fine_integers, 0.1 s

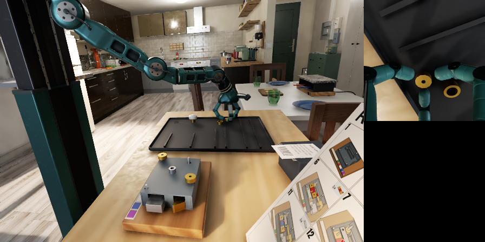R 582 325 810, 0 0 -100, -66 -75 0, 37, tips 0 -26 136, 23 13 136, -23 13 136. Base. Camera 698 -647 1154, -32 89 -33, 95 32 -7
58218,32550,80987,29372,-11072,-10,3665,0,-2640,13626,2319,1339,13644,-2313,1336,13635,0,0,0

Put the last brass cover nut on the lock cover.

58220,32566,80523,29394,-11078,16,3678,0,-2645,13621,2309,1375,13636,-2347,1297,13627,1,0,2
